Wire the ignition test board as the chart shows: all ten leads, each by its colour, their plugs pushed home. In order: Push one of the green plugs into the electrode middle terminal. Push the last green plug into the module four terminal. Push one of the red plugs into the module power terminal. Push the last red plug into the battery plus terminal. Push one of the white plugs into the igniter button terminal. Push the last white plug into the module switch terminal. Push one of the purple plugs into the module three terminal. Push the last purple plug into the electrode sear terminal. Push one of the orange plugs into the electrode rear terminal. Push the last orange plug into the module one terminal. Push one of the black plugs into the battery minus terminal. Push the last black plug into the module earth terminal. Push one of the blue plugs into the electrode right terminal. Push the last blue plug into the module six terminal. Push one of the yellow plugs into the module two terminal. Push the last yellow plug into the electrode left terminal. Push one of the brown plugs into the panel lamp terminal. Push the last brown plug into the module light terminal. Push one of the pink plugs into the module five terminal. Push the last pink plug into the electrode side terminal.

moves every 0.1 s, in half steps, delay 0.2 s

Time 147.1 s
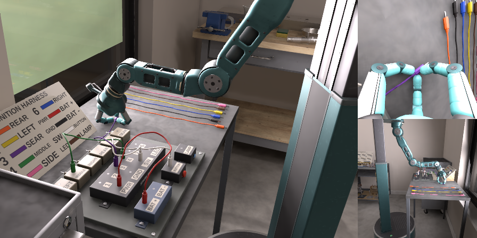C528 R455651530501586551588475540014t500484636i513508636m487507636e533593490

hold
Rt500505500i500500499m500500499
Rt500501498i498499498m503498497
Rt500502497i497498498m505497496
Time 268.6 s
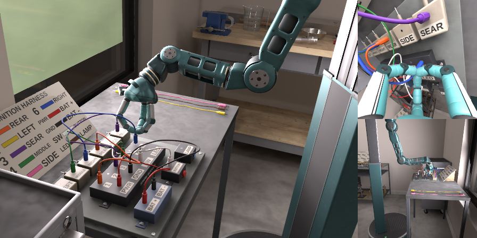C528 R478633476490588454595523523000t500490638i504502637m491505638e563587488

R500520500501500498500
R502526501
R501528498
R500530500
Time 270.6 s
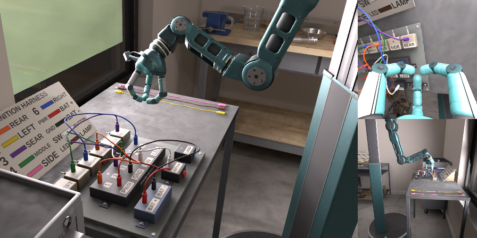C528 R483616507477597503575515564013t500485637i513507637m487507637e564587491

R514496587592430517500
R510502576591428513500
R507504568590426508500
R508508557585422503500
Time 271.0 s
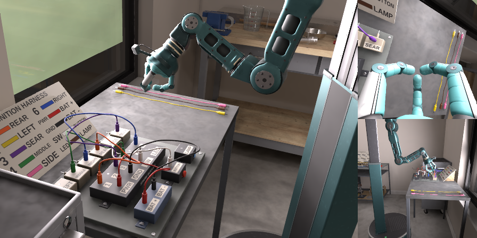C528 R485615524456580541541477588013t500485637i513507637m487508637e572588488

R510510549583418498500
R512512539580416494500
R515512534577416488500
R518512527573414482500
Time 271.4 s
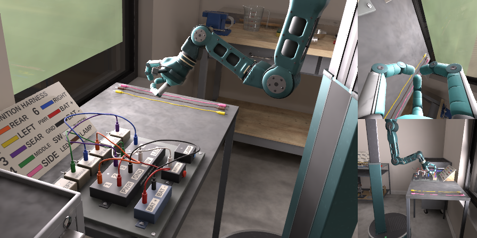C528 R486616535429552547494428569013t500485637i513507637m487508637e580589485

R521512521571410477500
R528514516567408472500
R533514514563408466500
R542514514557408461500
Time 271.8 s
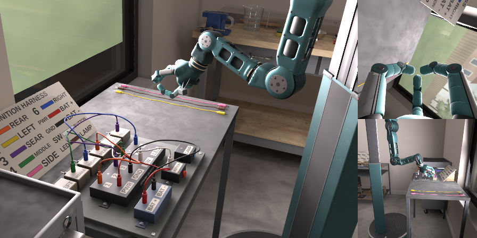C528 R490618539413546520455411509013t500485637i513507637m487508637e580589485

R549514514553406454500
R558516517547406449500
R564516520542406445500
R573518524536406440500
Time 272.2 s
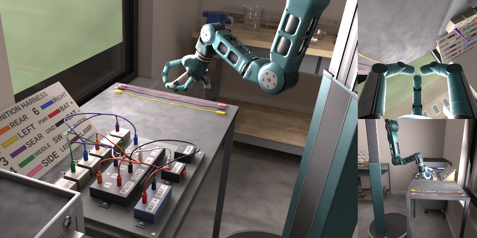C528 R503622542433573485449441437013t500485637i513507637m487508637e575588492

R580520527531408435500
R585522530524408432500
R588524534517412428500
R585526535511418427500
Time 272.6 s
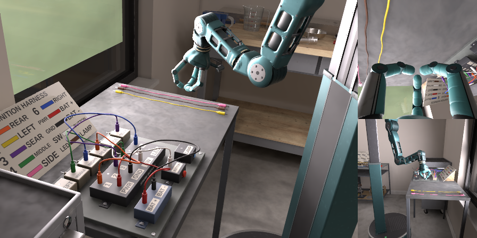C528 R521627548488596475484474405013t500485637i513507637m487508637e569586498

R579528534506426432500
R564528529501440443500
R550528522500454453500
R531524515500474471500
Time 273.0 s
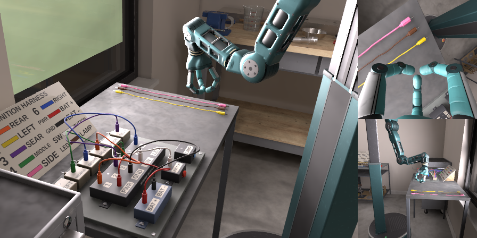C528 R536632554537592485517477404013t500485637i513507637m487508637e565585501

R514520507500488487500
R505512503
hold
hold
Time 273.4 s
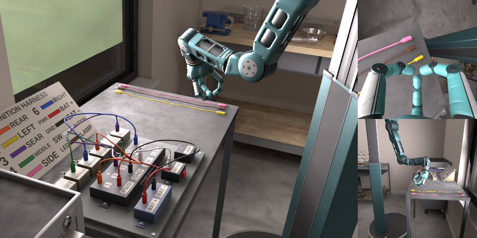C528 R541636557551585490526474407013t500485637i513507637m487508637e564585501

hold
R506512496
R515524496
R523540493
R526548492501500503500
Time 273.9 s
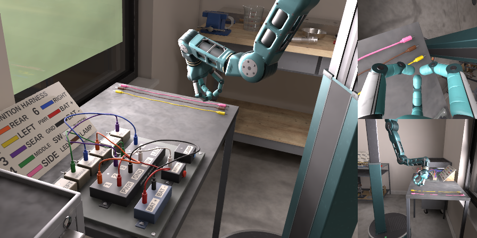C528 R541638556551586490526474407013t500485637i513507637m487508637e565585500

R524548492
R519540493
R514530494
R512522494
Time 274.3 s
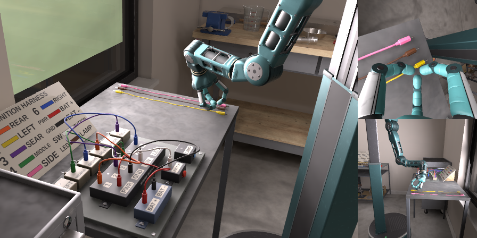C528 R546647555550586490526474407013t500485637i513507637m487508637e569586498

R511514496
R511508496
hold
hold
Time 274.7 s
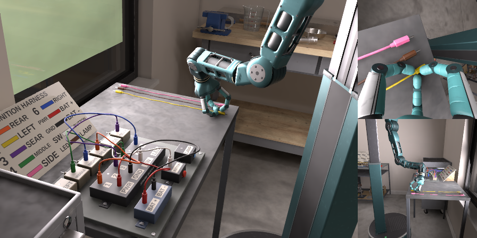C528 R549651554550586491526475407013t500485637i513507636m487507637e570587496

hold
Rt500503500m502499500
Rt500506500m504498500
Rt500503500
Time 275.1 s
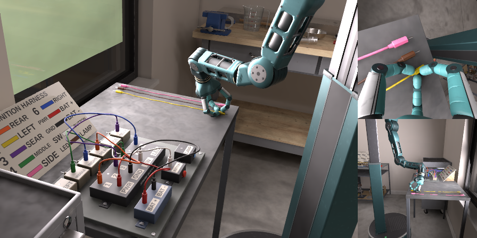C528 R549651554550586490526475407012t500485637i513507636m488507636e570587496

Rt500501499m501500500
Rt500503497i496498498m504498497
Ri495497497m504498496
Ri496498498
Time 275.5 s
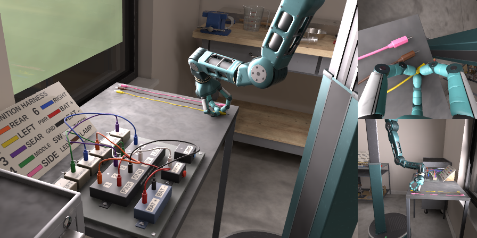C528 R549651554550586490526475407009t500488637i513507636m489506637e570587496

hold
Ri500500501
R500498500t500503498i499500501m504497497
R500494500m505497496
R500482500t500504497i498499500m506496496
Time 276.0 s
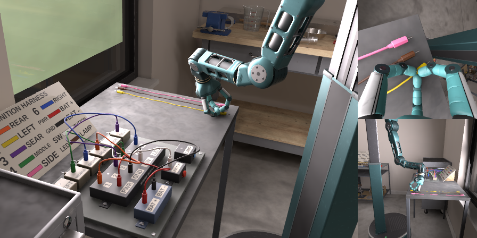C528 R549651554550586490526475407006t500489636i510506633m490506636e570587496

R500470500t500505497i496498499m507495495
R500456500t500505497i495497497
R500452500
R500456500t500505497m507496495
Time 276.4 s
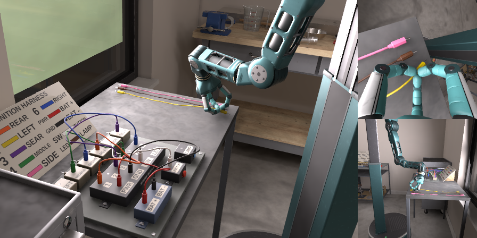C528 R549647554550586491526475407003t500490636i508504633m491505636e571587496

R501468498
R500482500
R500494500
hold
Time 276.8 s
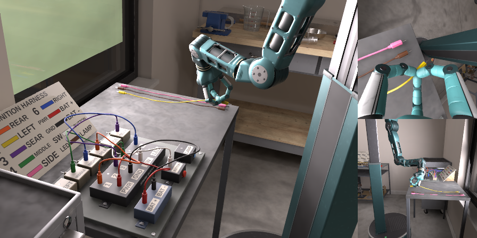C528 R549639554550586491526475407002t500490636i506504633m491505636e571587495

hold
Rt500506497i499499502
Ri496498501
hold
Ri496498501
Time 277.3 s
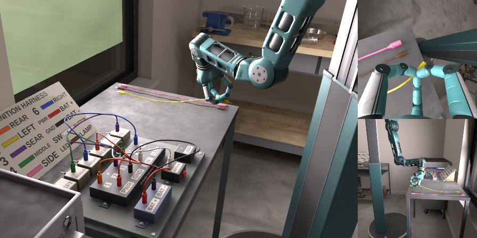C528 R549638554550586490526475407002t500490636i506504634m491505636e571587496

Rm508495494
hold
hold
hold
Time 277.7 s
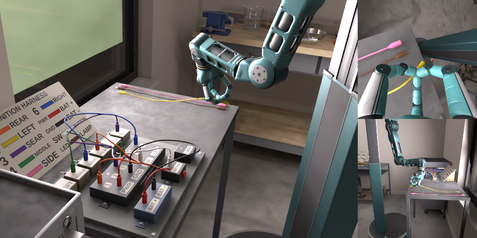C528 R549638554550586490526475407001t500490637i506503636m491505637e571587496

hold
R496484494501502503500t500504497i497498498m504497497
R488468483502502505500t500507495i493496494m508495494
R466456455503500512500t500510493i489494491m512493490
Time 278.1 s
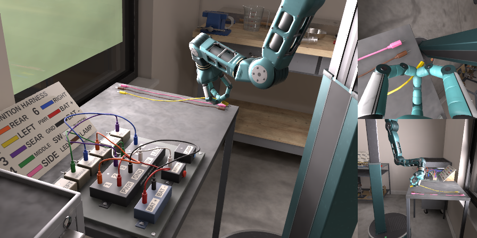C528 R549638554550586490526475407001t500490637i505503636m491505637e571587495

R447450426503498517500i490494492
R432450405503498521500i489494492
R428454396504498524500t500511491i488493490m514492488
R424458395503498526500t500512491i487492489m515491487
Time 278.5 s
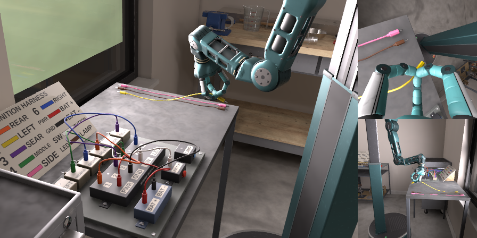C528 R541629543541591493529480406001t500490637i505503635m491505637e573588490

R424462395502500528500t500513490i486492488m516491486
R422464394504500529500
R422466394504500529500
R421468393502498528500
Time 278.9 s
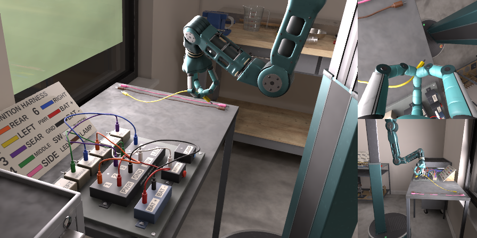C528 R523620519521598497533490406001t500490637i505503635m491505637e574589485

R421470393502498528500
R421474391504500529500
R421476391504500529500
R421478391504498529500
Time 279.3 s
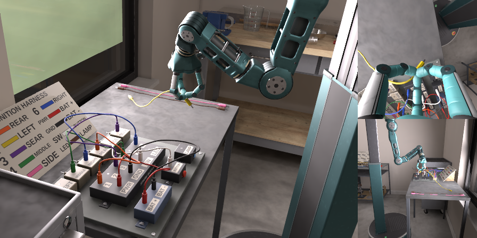C528 R509614499504600500535499406001t500490637i505503635m491505637e570588481

R421478393504498529500
R421482391504498529500
R421488391502498528500t500510493i490494492m512493490
R421494391504498529500t500510492
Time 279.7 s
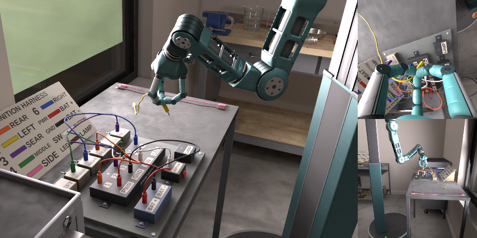C528 R493610477483599504535509407001t500490637i505503635m491505637e563586474

R422502394504500529500t500512491i488493490m514492488
R424516395504500529500t500513490i487492488m515491486
R428530401502498528500i486492488m516491486
R441550420502498523500
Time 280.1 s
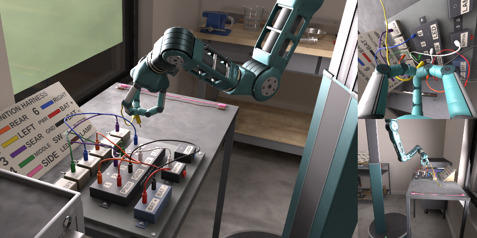C528 R476609454464593507533519408001t500490637i505503635m491505637e555582463

R458568444501498516500
R478574472500500509500
R492568489
R498550499499500502500
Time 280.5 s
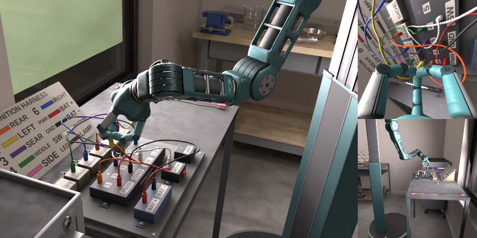C528 R465620439451587508531525408001t500490637i505503636m491505637e551579457

R500530500
R502514501t500510493i490494492m512493490
hold
hold
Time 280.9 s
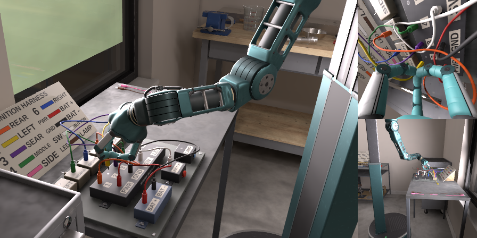C528 R464629438450586508530526408001t500490637i505503636m491505637e551579457

hold
hold
R500502500500500504500
R500504500500500509500
R502508501501500507500
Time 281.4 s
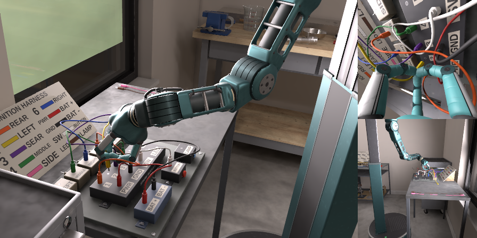C528 R464629438450586508530526408001t500490637i505503636m491505637e552579457

R500508500
R498508499
R496508498
R498508499
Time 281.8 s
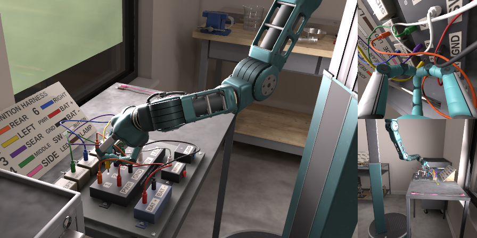C528 R464631438447584508529527408001t500490637i505503636m491505637e552579457

R500510500
R502510501
R502512501t500511492i489494491m513493489
R502512501i488493490m514492488
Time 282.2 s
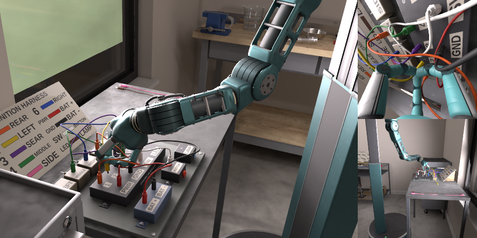C528 R464632438447584508529527408001t500490637i505503636m491505637e552579457

Rt500513490i487492488m515491486
Ri486492488m516491486
hold
hold
